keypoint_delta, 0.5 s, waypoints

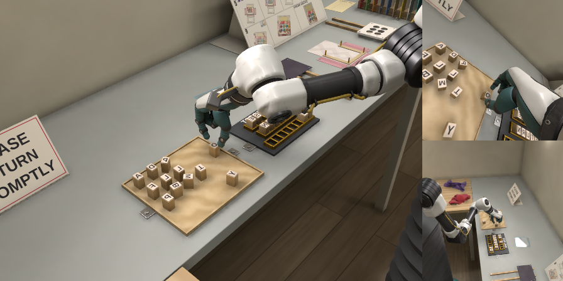R -13 552 737, 0 100 0, -73 0 68, 14, tips 15 27 124, 15 68 125, 6 44 74, -10 40 66, -21 39 59. Base. Camera 604, -2 60 80, 100 3 0

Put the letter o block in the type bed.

R500517499496500505505500497t500504500i500495500m500500500r500500500l501500499 B500500500
